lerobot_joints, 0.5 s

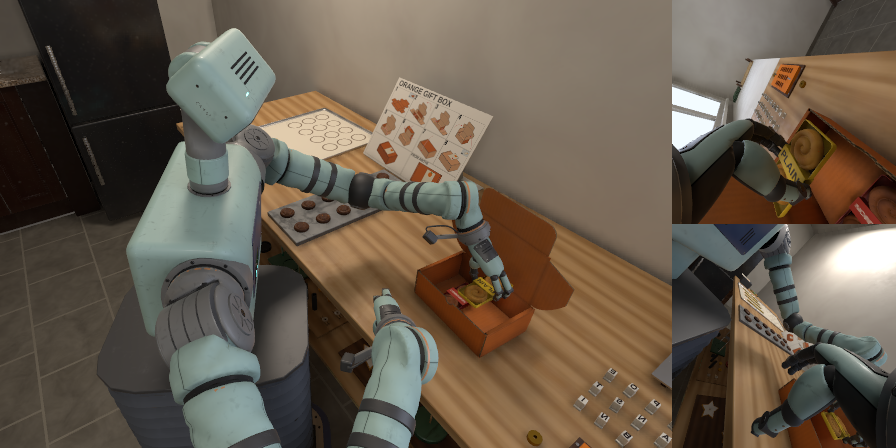R joints 31 70 -29 138 115 -53 -15, 316 -108 142, 3 37 -93, 8 92 37, 72, tips 13 -3 105, 17 81 106, 3 81 105. L joints 63 22 -36 89 75 -92 16, 560 -6 117, 22 11 -97, -45 90 0, 48, tips 14 -7 105, 18 -68 105, 3 -69 105. Torso joints 261. Base. Camera 197 -600 757, 6 79 -61, 100 -8 0
{"right_j1.pos": 31.3, "right_j2.pos": 70.3, "right_j3.pos": -28.8, "right_j4.pos": 138.0, "right_j5.pos": 114.6, "right_j6.pos": -52.7, "right_j7.pos": -15.2, "right_grip.pos": 89, "right_thumb_x.pos": 12.8, "right_thumb_y.pos": -2.7, "right_thumb_z.pos": 104.6, "right_index_x.pos": 17.4, "right_index_y.pos": 81.5, "right_index_z.pos": 105.7, "right_middle_x.pos": 3.3, "right_middle_y.pos": 81.4, "right_middle_z.pos": 105.3, "left_j1.pos": 62.6, "left_j2.pos": 22.0, "left_j3.pos": -36.5, "left_j4.pos": 89.0, "left_j5.pos": 74.6, "left_j6.pos": -91.8, "left_j7.pos": 16.0, "left_grip.pos": 60, "left_thumb_x.pos": 13.9, "left_thumb_y.pos": -7.4, "left_thumb_z.pos": 104.9, "left_index_x.pos": 17.8, "left_index_y.pos": -68.2, "left_index_z.pos": 105.1, "left_middle_x.pos": 3.1, "left_middle_y.pos": -68.8, "left_middle_z.pos": 105.0, "t1.pos": 260.6, "forward.pos": 0.0, "left.pos": 0.0, "turn_left.pos": 0.0}

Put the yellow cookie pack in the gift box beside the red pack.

{"right_j1.pos": 31.3, "right_j2.pos": 70.4, "right_j3.pos": -28.8, "right_j4.pos": 138.1, "right_j5.pos": 114.6, "right_j6.pos": -52.7, "right_j7.pos": -15.1, "right_grip.pos": 88, "right_thumb_x.pos": 13.0, "right_thumb_y.pos": -2.8, "right_thumb_z.pos": 104.6, "right_index_x.pos": 17.1, "right_index_y.pos": 80.8, "right_index_z.pos": 105.4, "right_middle_x.pos": 3.3, "right_middle_y.pos": 80.9, "right_middle_z.pos": 105.7, "left_j1.pos": 56.3, "left_j2.pos": 19.3, "left_j3.pos": -39.1, "left_j4.pos": 82.1, "left_j5.pos": 65.7, "left_j6.pos": -79.6, "left_j7.pos": 6.3, "left_grip.pos": 42, "left_thumb_x.pos": 14.6, "left_thumb_y.pos": -18.6, "left_thumb_z.pos": 104.5, "left_index_x.pos": 17.6, "left_index_y.pos": -61.1, "left_index_z.pos": 104.4, "left_middle_x.pos": 3.1, "left_middle_y.pos": -65.5, "left_middle_z.pos": 104.3, "t1.pos": 260.6, "forward.pos": -0.2, "left.pos": -0.2, "turn_left.pos": 0.0}
